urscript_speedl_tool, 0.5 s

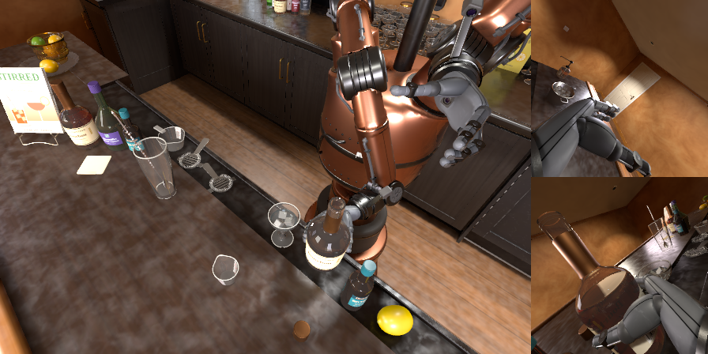R 145 605 362, -32 16 -94, -95 1 32, 81, tips 10 -5 104, 16 94 100, 1 92 105, -12 92 101. L 187 207 289, -89 -5 -46, -44 -16 88, 81, tips 13 10 103, 18 -89 104, 3 -89 105, -11 -90 102. Camera 708, 0 73 68, 100 0 0

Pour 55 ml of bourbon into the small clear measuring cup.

speedl(in_tool([0.015, 0.010, 0.017, 0.02, 0.01, 0.11]), a=5) # right
rq_move(33) # right
set_thumb([0.003, 0.000, 0.000]) # right
set_index([0.000, 0.000, 0.000]) # right
set_middle([0.002, -0.002, -0.001]) # right
set_ring([-0.002, -0.002, 0.000]) # right
speedl(in_tool([0.000, 0.000, 0.000, 0.00, 0.00, 0.00]), a=5) # left
rq_move(0) # left
set_thumb([0.000, 0.000, 0.000]) # left
set_index([0.000, 0.000, 0.000]) # left
set_middle([0.000, 0.000, 0.000]) # left
set_ring([0.000, 0.000, 0.000]) # left
